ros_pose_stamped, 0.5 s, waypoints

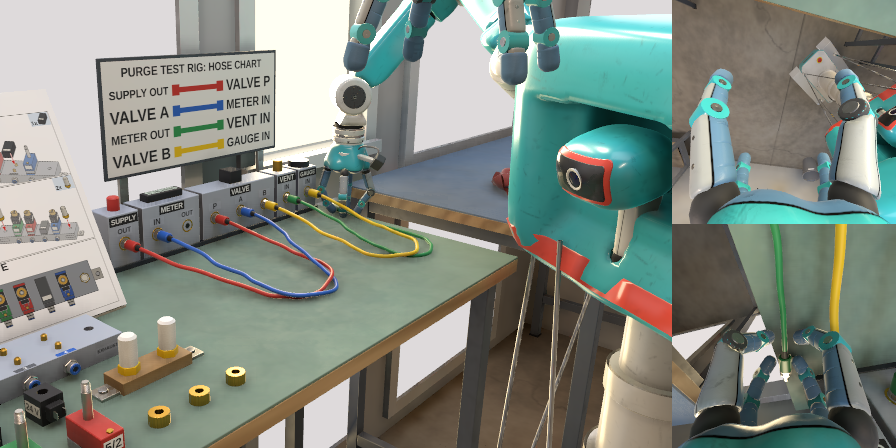R 200 -613 13, 1 0 -100, 90 -43 1, 32, tips 0 -23 123, 23 0 123, 0 22 123, -22 0 123. L 391 149 357, 0 0 -100, 0 -100 0, 126, tips 0 73 123, 73 0 123, 0 -73 123, -73 0 123. Base. Camera 624 591 392, -31 -90 -31, -95 31 3
right_pose: {position: {x: 0.1999, y: -0.6128, z: 0.0128}, orientation: {x: 0.845, y: 0.535, z: 0.002, w: 0.003}}
right_gripper: {position: 0.0318}
right_thumb: {thumb_x: 0.0000, thumb_y: -0.0231, thumb_z: 0.1235}
right_index: {index_x: 0.0227, index_y: 0.0000, index_z: 0.1234}
right_middle: {middle_x: 0.0000, middle_y: 0.0220, middle_z: 0.1233}
right_ring: {ring_x: -0.0220, ring_y: 0.0000, ring_z: 0.1228}
left_pose: {position: {x: 0.3914, y: 0.1486, z: 0.3568}, orientation: {x: 1.000, y: 0.000, z: -0.001, w: 0.000}}
left_gripper: {position: 0.1261}
left_thumb: {thumb_x: 0.0000, thumb_y: 0.0727, thumb_z: 0.1231}
left_index: {index_x: 0.0728, index_y: 0.0000, index_z: 0.1231}
left_middle: {middle_x: 0.0000, middle_y: -0.0728, middle_z: 0.1231}
left_ring: {ring_x: -0.0728, ring_y: 0.0000, ring_z: 0.1231}
base: {forward: 0.0000, left: 0.0000, turn_left: 0.000}

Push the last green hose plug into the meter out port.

right_pose: {position: {x: 0.2018, y: -0.6168, z: 0.0126}, orientation: {x: 0.844, y: 0.536, z: 0.002, w: 0.005}}
right_gripper: {position: 0.0256}
right_thumb: {thumb_x: 0.0000, thumb_y: -0.0189, thumb_z: 0.1232}
right_index: {index_x: 0.0178, index_y: 0.0000, index_z: 0.1233}
right_middle: {middle_x: 0.0000, middle_y: 0.0170, middle_z: 0.1233}
right_ring: {ring_x: -0.0190, ring_y: 0.0000, ring_z: 0.1228}
left_pose: {position: {x: 0.3916, y: 0.1483, z: 0.3568}, orientation: {x: 1.000, y: 0.000, z: 0.000, w: 0.000}}
